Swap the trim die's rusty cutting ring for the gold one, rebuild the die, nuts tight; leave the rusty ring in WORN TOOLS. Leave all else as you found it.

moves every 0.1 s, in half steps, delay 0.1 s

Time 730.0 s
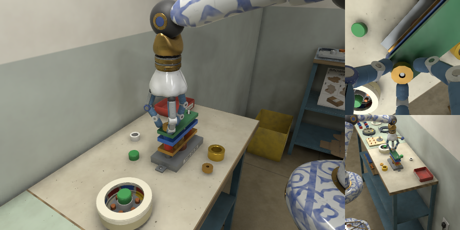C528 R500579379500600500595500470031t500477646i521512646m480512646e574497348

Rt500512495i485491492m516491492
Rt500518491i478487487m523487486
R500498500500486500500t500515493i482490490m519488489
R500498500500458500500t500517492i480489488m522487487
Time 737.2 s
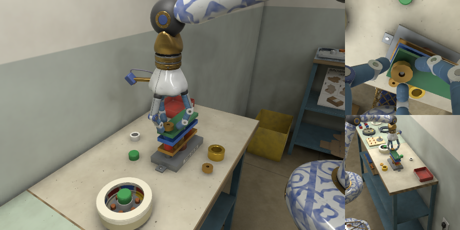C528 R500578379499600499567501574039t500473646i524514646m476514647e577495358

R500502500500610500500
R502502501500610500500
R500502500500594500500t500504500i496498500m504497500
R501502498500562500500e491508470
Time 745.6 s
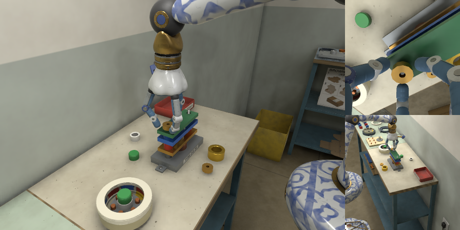C528 R500578379500600500599500484037t500474647i523513647m477513647e575496353

Rt500503499i496498499m504498499
Rt500514494i483490491m517490491
Rt500518491i478488487m522488487
R500498500t500516492i482489489m520488488
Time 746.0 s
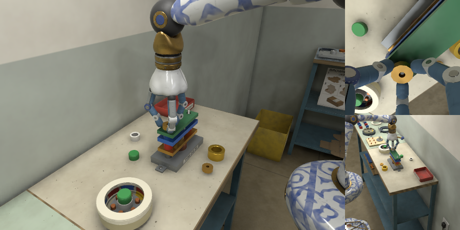C528 R501579379500600500595500470025t500479646i517510646m482510646e574497348

Rt500515493i483490490m520489489
Rt500515493i482489490
R500494500t500516493m521488488
hold
Rt500517492i481488488m522488487
Rt500518491i479487487m523487486
Ri478487486m524486485
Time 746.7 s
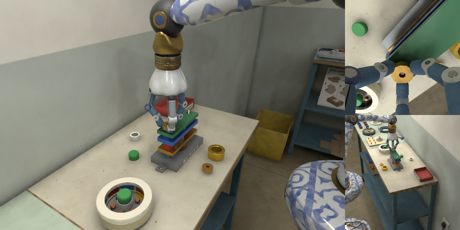C528 R500579379500600500595500470023t500480646i516510645m483510646e574497348

R502496501500496500500m523486485
R502496501500474500500t500517491i479487487m522487486
R502494501500444500500i480488488
R502494501500416500500t500517492m522488487
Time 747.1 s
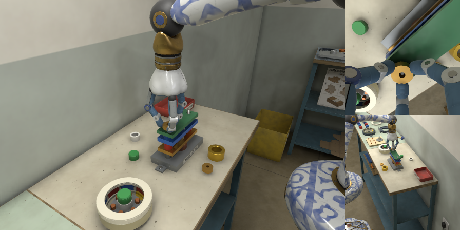C528 R501579379500600500598500478023t500480646i516510645m483510646e574497349

R500496500500398500500i481488488
R502496501500390500500t500516492
R502494501500390500500
R502494501501390498500i481489489m521488488
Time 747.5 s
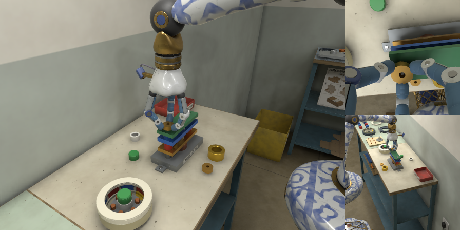C528 R500579379500600500589500547023t500480646i516510645m483510646e575496353

R502496501501390498500
R502496501500388500500
R502494501500388500500
R502494501500390500500
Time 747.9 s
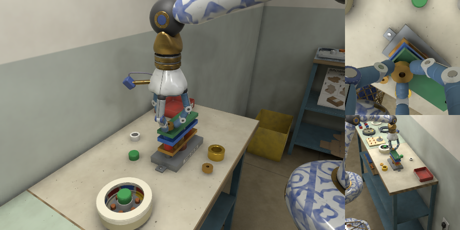C528 R500578379500600500525500597023t500480646i517510645m483510646e577495357

R502496501501388498500t500516493i481489489m519489489
R502496501501390498500t500515493i482489490
R502496501500390500500i482490490m518489489
R501494503500390500500t500514493i483490490m518489490
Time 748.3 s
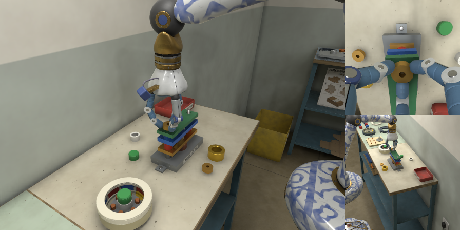C528 R500578379500600500446500584023t500480646i517510646m483510646e577495361

R501496503501388498500
R501496503501390498500m517490490
R501496503501388498500
R501496503501388498500i483491491
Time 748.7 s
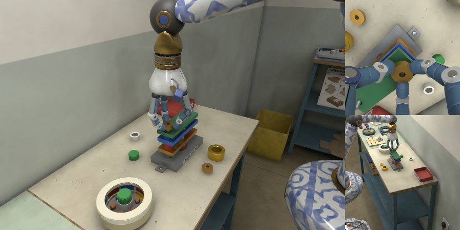C528 R500578379500600500401500517024t500480646i517509646m483510646e578495364

R501496503500390500500
R501496503500390500500
R501496503501390498500i482490490m517489490
R499496502501388498500
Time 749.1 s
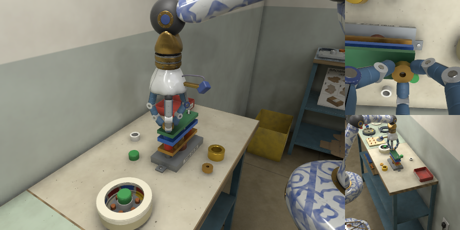C528 R501578379500600500421500438024t500480646i517510646m483510646e579495368

R499496502500390500500
R499496502500390500500
R499496502501388498500
R499496502503390499500
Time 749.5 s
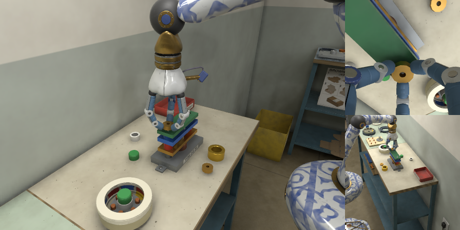C528 R501578379500600500493500400024t500481646i517510646m483510646e579495372

R499496502502390501500
R499496502500390500500i482489489m518488489
R499496502500390500500
R500496500500388500500
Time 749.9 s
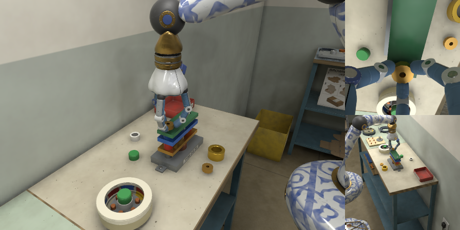C528 R501578379500600500569500427024t500481646i516511646m482510646e580496376

R500496500501392498500t500511495i485490492m516490491
R500498500501422498500t500505498i494496497m507497497e501510530
R500498500500454500500t500499500i501500500m500501500e503516545
R499496502500480500500i501501500m499501500
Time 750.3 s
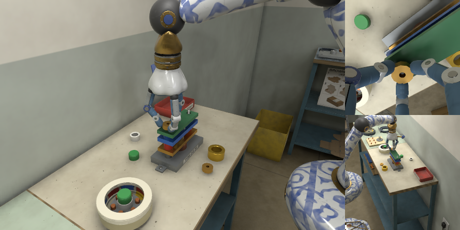C528 R501578379500600501600500492024t500480646i516511646m482510646e580498382

Rt500499500i502501500m499501500
Rt500498500i502501500m500501500
Rt500496500i504502500m497502499
Rt500496500i504502500m496502499
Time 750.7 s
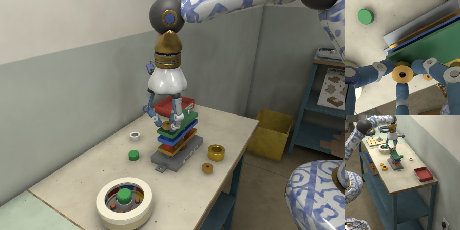C528 R500578379500600501600500501029t500478646i519512646m479512647e580499385

Rt500496501i504501501m497502500
R501502498
Rt500498500
hold
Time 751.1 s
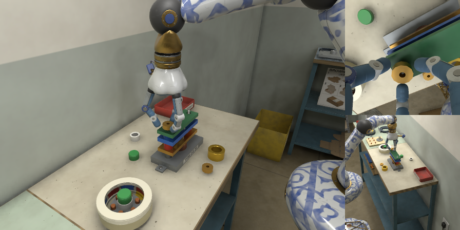C528 R501578379500600501600500501038t500473647i523513647m476514646e580499385

hold
hold
R502498501499530502500
R502498501499562502500
R500498500499586502500
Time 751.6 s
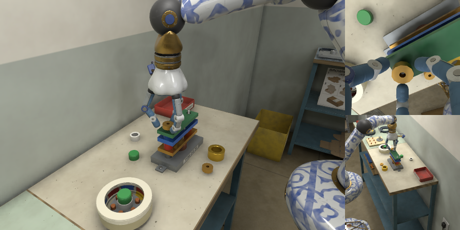C528 R501578379500600500600500492039t500472646i523513647m476514647e581499385

R498498499500602500500
R500498500500608500500
R500498500499610502500
R500500500499612502500
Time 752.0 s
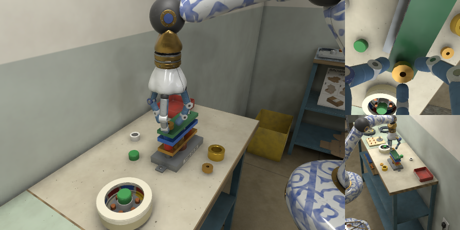C528 R501578379500600500570500428039t500472646i523513647m476514647e580497380

R500500500499612502500
R500500500500610500500
R500498500500610500500
R500498500499610502500
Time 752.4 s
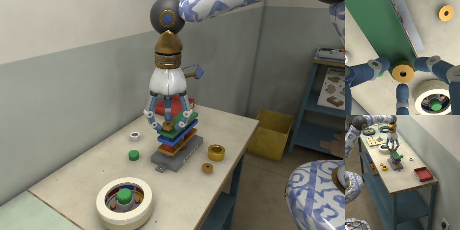C528 R501578379500600500494500400039t500472646i523513647m476514647e580496375

R502498501499610502500
R502500501500612500500
R500500500500610500500
R500500500499610502500
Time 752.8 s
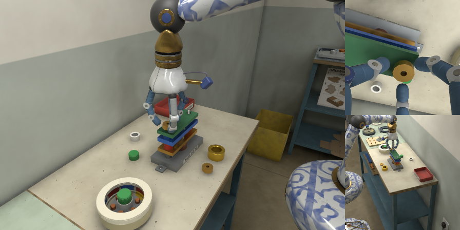C528 R501578379500600500422500437039t500472646i523513647m476514647e579495371

R500498500499612502500
R500498500499612502500
R500500500499610502500
R500500500500610500500
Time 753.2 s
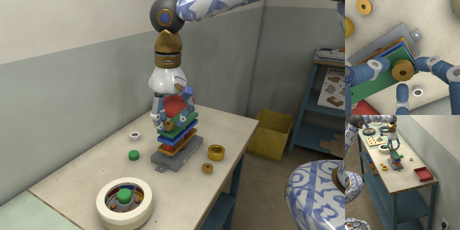C528 R501577379500600500401500516039t500472646i523513647m476514647e579495367

R500500500500610500500
R500500500499610502500
R503498499499612502500
R502498501499610502500
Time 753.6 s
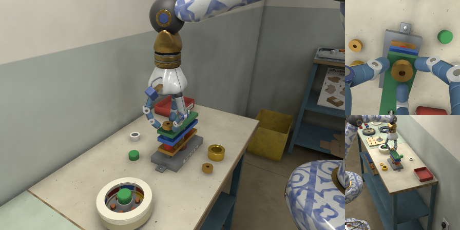C528 R501578379500600500444500583039t500472646i523513647m476514647e578494364

R500500500500610500500
R500500500500612500500
R500500500500612500500
R500500500499612502500
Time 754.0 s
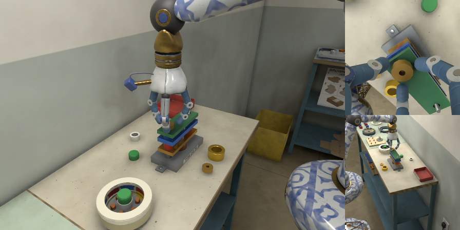C528 R501578379500600500524500597039t500472646i523513647m476514647e577495360

R500500500499610502500
R500500500500610500500
R500500500500612500500
R500500500502610501500
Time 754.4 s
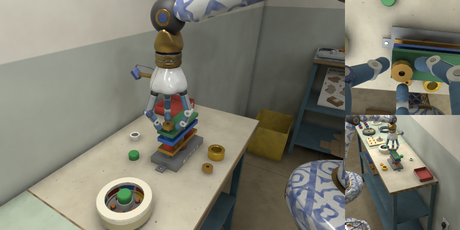C528 R501578379500600500588500547039t500472646i523513647m476514647e577495356

R502502501500604500500t500502500i497498500m502499500
R502502501500574500500t500504500i495497500m504497500e493506477
R500502500500542500500t500504500i495497500e489510463
R501500498500518500500t500504500m504497500
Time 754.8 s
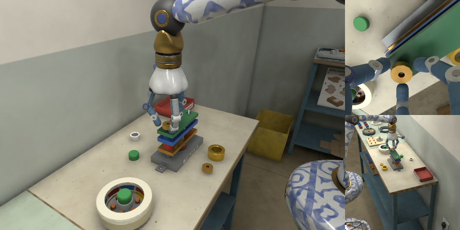C528 R501578379500600500597500478035t500474646i521512647m477513647e575496352

Rt500502500m502499500
R499498502t500508497i487493494m511494495
Rt500517492i477487486m522488487
R500498500500494500500t500517492i477487486m522487487
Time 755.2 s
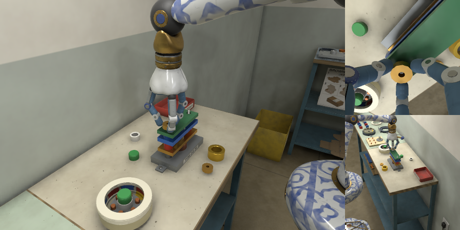C528 R501578379500600500595500470027t500478646i517510647m481511646e574497349

R500498500500470500500t500516492i477487486m521487487
R500498500500442500500t500517492i477487485m522487487
R500498500500414500500m523488486
R500498500500396500500t500518491i477485484m524488485
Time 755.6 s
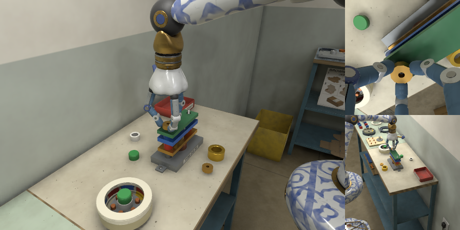C528 R501578379500600500600500492023t500479645i515510646m482509645e575496350

R500496500500390500500t500520490i475484482m527487483
R501496498500390500500t500521488i474483480m528486481
R501498498500390500500
R501498498500390500500t500521489i474483481m528487482
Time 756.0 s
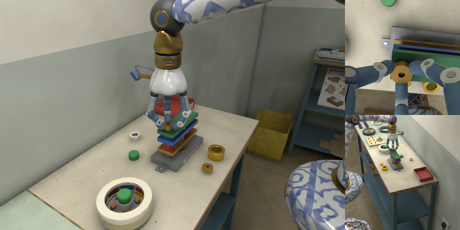C528 R500578379500600500575500566023t500480645i515510646m482509645e576495354

R503496499501388498500t500521488i472482479m529486480
R502496501501390498500t500523487i471481477m530485478
R502496501500390500500m530484479
R502496501500390500500
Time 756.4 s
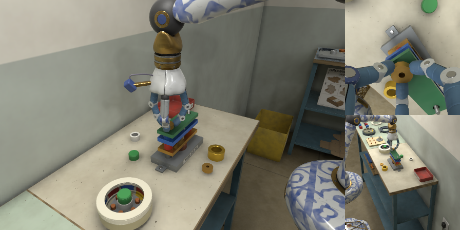C528 R500578379500600500503500600023t500480645i516509646m483509645e577495358

R502496501501390498500
R502496501501388498500
R504496501500388500500
R504496501500390500500
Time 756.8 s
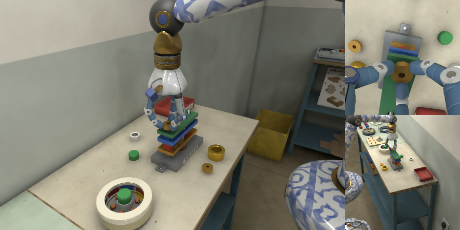C528 R500578379500600500428500569023t500480645i516509646m483509645e578495362

R501496503501390498500
R501496503501388498500
R501496503501388498500
R501496503501390498500
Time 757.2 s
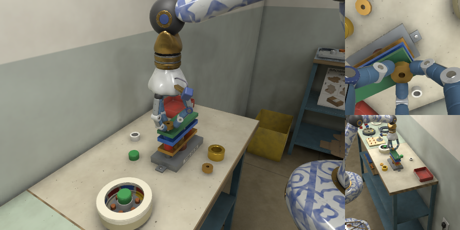C528 R500578379500600500400500494023t500480645i516509646m483509645e579495366

R501496503501390498500
R501496503500388500500
R501496503500390500500
R501496503500390500500
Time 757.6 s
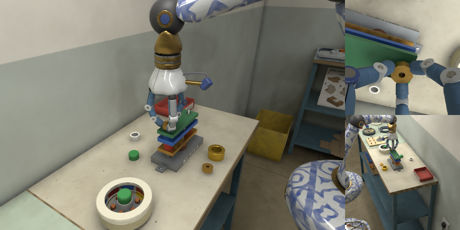C528 R501578379500600500438500422023t500480645i516509646m483509645e579495369

R499496502503388499500
R499496502503388499500e501502511
R499496502500390500500
R499498502500390500500i471480477m531485479
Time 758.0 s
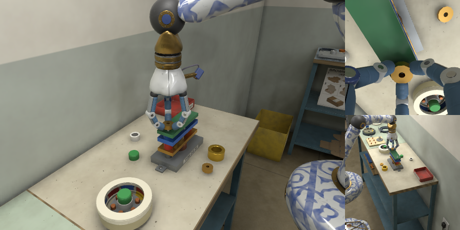C528 R501578379500600500516500401023t500480645i516510646m483509645e580495373

R499498502500388500500
R499496502501390498500
R499498502501390498500
R498500499500394500500
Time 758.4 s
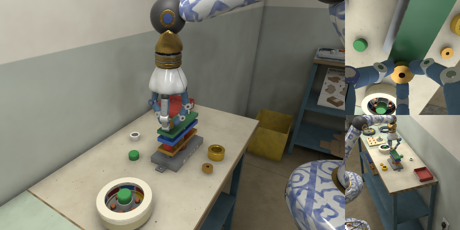C528 R501577379500600500583500444023t500480645i516509646m483510645e580496377

R500502500500424500500e504512535
R500500500500458500500e503520549
R500494500500482500500
R500490500
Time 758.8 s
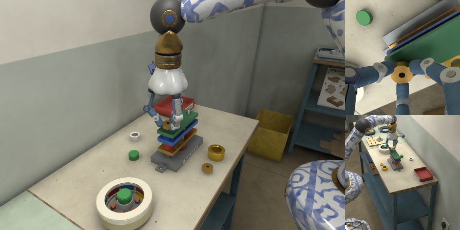C528 R501578379500600500600500499023t500480645i516509646m483510645e581499384

hold
hold
hold
R501488496500516500500
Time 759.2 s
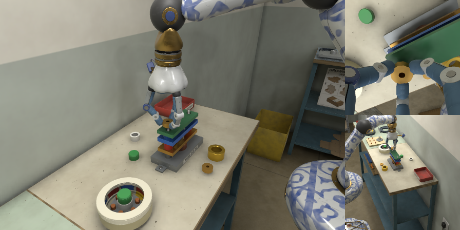C528 R501577379500600500600500501023t500480645i516509646m483510645e581499385

R502480492500534500500
R508484473499554502500
R516492450499570502500m529484479
R519496433500588500500
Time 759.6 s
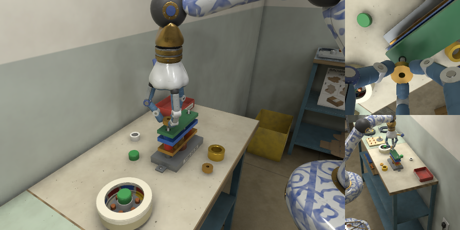C528 R501574377500600500598500478023t500480645i516509646m483510645e582497382

R522498423500598500500
R523498421499602502500
R525498422497602501500
R521506427497602501500
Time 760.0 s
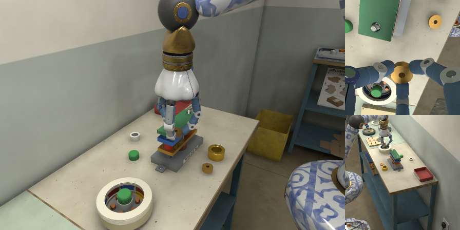C528 R506573361500600501560501420023t500480645i516509646m483510645e585492372

R518516436498602499500
R514530450498602499500i470482476m529483479
R511544466500602500500
R506560481499602502500
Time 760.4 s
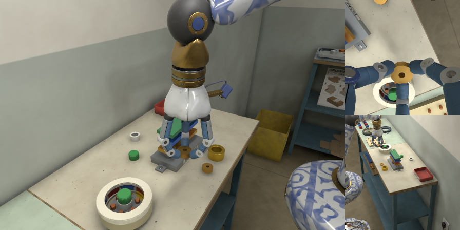C528 R510577347500600500488500401023t500480645i516509646m483510645e586490364

R503570490497602501500
R501572498497596501500i470481476m531484478
R500568500499584502500t500524486
R502558501500558500500
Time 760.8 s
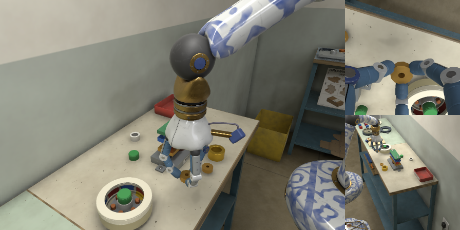C528 R511592344500600500424500435023t500480645i515509645m482509645e582492361

R502548501500532500500
R500538500499514502500
R500532500
R500518500500500500500
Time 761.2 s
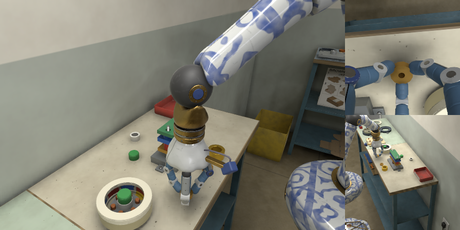C528 R511603344500600500408500461023t500480645i515509645m483509645e578495360

R500506500
hold
hold
Rt500518491i476484484m525488485
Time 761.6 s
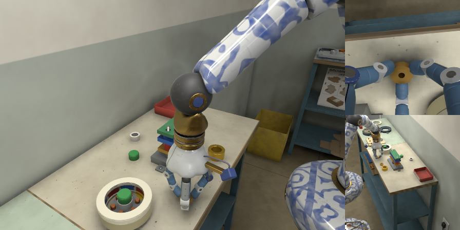C528 R512606344500600500408500461023t500480645i515509645m483509645e576495360

Rt500506497i491494496m509495496
Rt500499500i500501500m499500500
Rt500499500i501501500
Rt500499500m499501500
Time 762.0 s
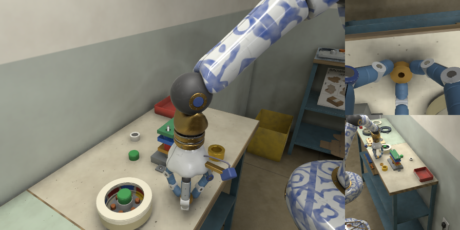C528 R512606344500600500408500461026t500478645i517510646m481510646e576495360

Rt500499500i502501500m499501500
Rt500494500i506503500m496503500
Rt500486500i513507500m490507500
Rt500483501i516509500m486509500
Rt500482501i517510501m484510501
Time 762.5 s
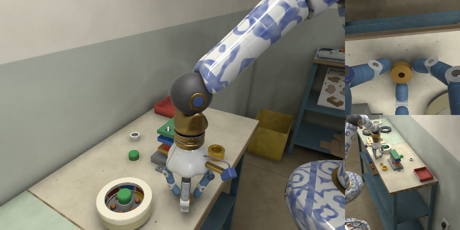C528 R512606344500600500408500461039t500471646i523514646m476513646e576495360

Rt500482501i517510501m483510501
Rt500487500i513507500m487508500
hold
hold
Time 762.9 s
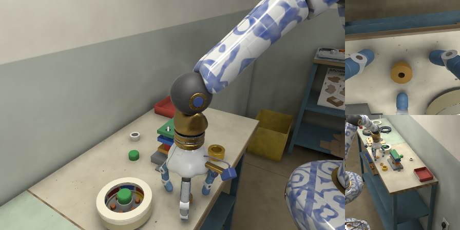C528 R512606344500600500408500461084t500449647i543525647m457524647e576495360

hold
hold
R500480500500508500500
R499456502500516500500
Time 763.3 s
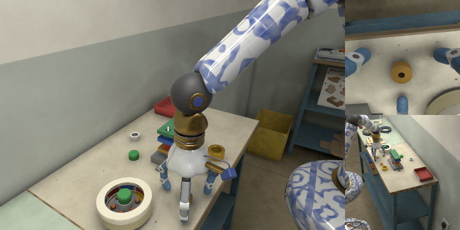C528 R512605344500600500408500462091t500446646i546527647m454527646e576495360

R501430504499524497500
R503412511499532497500
R504402528499538497500
R506404546499540497500
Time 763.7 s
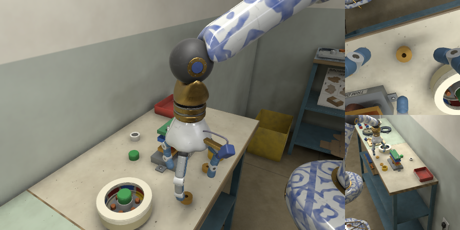C528 R512589346501600499402501481091t500446646i546527647m454527646e583492359

R502422568499542496500
R494440584499544496500
R486464598499544496500
R481486607499542496500
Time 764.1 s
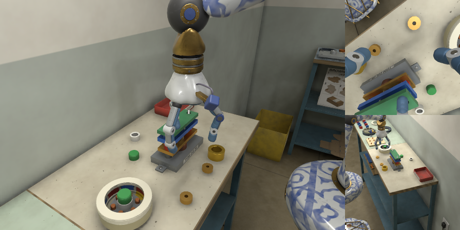C528 R511573361503600497401503513091t500446646i546527647m454527646e588489361

R478498610501540496500
R477502606501538496500
R481504595501534496500
R484510577503528499500
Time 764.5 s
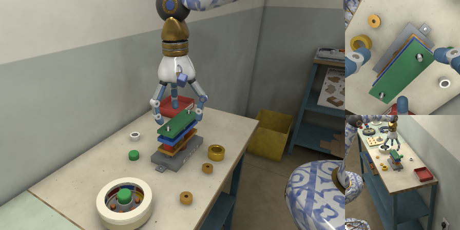C528 R506572384506600496409507542091t500446646i546527647m454527646e582493368

R491526548503518499500
R495540522503508499500
R498544508
R499536502
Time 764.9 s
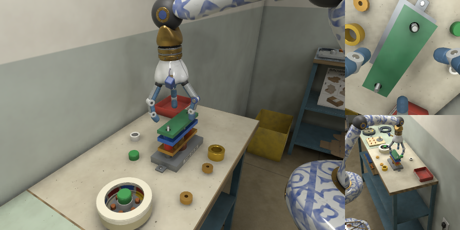C528 R504579393507600496415508552091t500446646i546527647m454527646e576497373

R500520500499500502500
hold
hold
hold
R501502498t500503500i498499500m503498500
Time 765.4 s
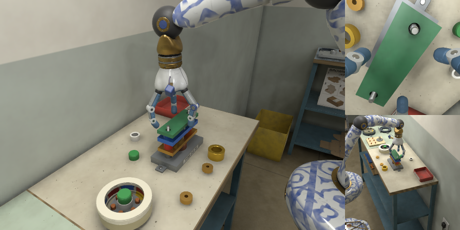C528 R504583394506600496415507552091t500446646i546527647m454527646e576498373

R499504497t500509500i493496500m508496500
R499504497t500512500i490494500m511494500
Rt500512500i490494500m511494500
Rt500498500i490494500m510494500
